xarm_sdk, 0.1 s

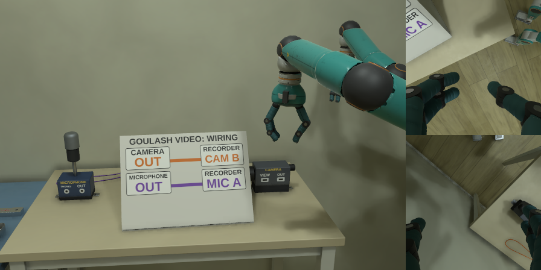R 529 -202 343, 0 0 -100, 0 100 0, 126, tips 0 -75 146, 12 74 147, -12 74 147. L 454 336 329, 1 0 -100, -95 -30 -1, 37, tips 0 28 145, 12 -27 146, -12 -27 146. Base. Camera -99 1297 687, 63 -71 -31, -75 -66 -1
right.set_servo_cartesian([528.6, -201.5, 343.2, -179.9, 0.2, 180.0])
right.set_gripper_position(850)
right.move_thumb(0.0, -74.9, 145.6)
right.move_index(11.5, 73.6, 146.7)
right.move_middle(-11.5, 73.6, 146.7)
left.set_servo_cartesian([453.7, 336.4, 329.3, -179.5, -0.2, -72.6])
left.set_gripper_position(252)
left.move_thumb(0.0, 27.9, 145.5)
left.move_index(11.5, -26.6, 146.3)
left.move_middle(-11.5, -26.6, 146.3)
base.move(0.0, 0.0, 0.0)

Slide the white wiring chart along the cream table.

right.set_servo_cartesian([529.2, -202.1, 342.9, -179.9, 0.1, 180.0])
left.set_servo_cartesian([454.3, 335.8, 329.2, -179.4, -0.2, -72.6])
left.set_gripper_position(254)
left.move_thumb(0.0, 28.3, 146.0)
left.move_index(11.5, -26.6, 146.0)
left.move_middle(-11.5, -26.6, 146.0)
base.move(-1.0, 32.8, -2.6)
